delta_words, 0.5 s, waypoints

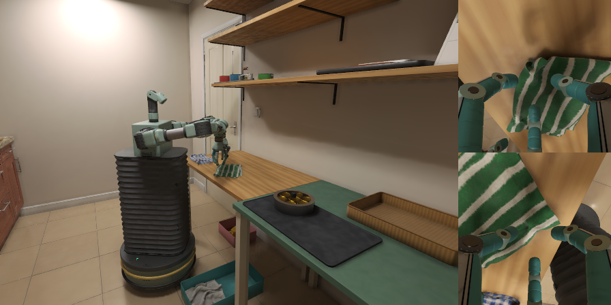R -68 456 1575, -1 100 0, -96 0 -29, 51, tips 0 -33 147, 29 17 146, -29 17 146. L -53 456 1730, -1 100 0, 78 1 63, 50, tips 0 33 147, 28 -17 147, -29 -17 147. Base. Camera 546, 0 24 97, 100 -1 0

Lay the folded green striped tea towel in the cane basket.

R left 8 down 27 near 4 cw 18 close 1t500500500i500500500m500500500 L left 3 down 27 near 6 cw 37 close 1t500500501i501500500m500500500
